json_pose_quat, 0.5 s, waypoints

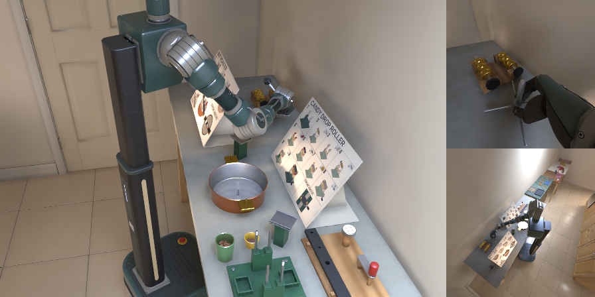R 615 46 51, -11 48 -87, 98 21 -1, 14, tips 15 31 124, 24 61 125, 7 60 125, -10 41 57, -21 41 52. Base. Camera -512 -1249 1048, 44 68 -58, 84 -55 0
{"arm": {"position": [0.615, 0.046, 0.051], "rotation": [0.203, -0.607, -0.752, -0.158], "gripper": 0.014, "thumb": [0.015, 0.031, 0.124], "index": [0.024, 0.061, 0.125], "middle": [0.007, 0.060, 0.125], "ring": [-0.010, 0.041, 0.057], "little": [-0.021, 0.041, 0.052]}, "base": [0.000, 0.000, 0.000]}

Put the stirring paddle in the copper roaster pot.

{"arm": {"position": [0.616, 0.045, 0.131], "rotation": [0.201, -0.609, -0.750, -0.160], "gripper": 0.000, "thumb": [0.016, 0.048, 0.119], "index": [0.022, 0.054, 0.123], "middle": [0.006, 0.051, 0.122], "ring": [-0.010, 0.043, 0.056]}}
